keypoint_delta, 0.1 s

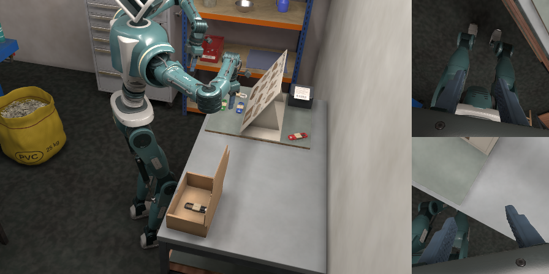R 122 966 1433, -3 100 3, 51 5 -86, 68. L -44 962 1728, -19 98 -8, 40 1 -92, 43. Base. Camera 1174, 2 63 77, 100 -3 0

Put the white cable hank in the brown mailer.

R534502444512496524536499512 L510504503502500496502500506 B500500500
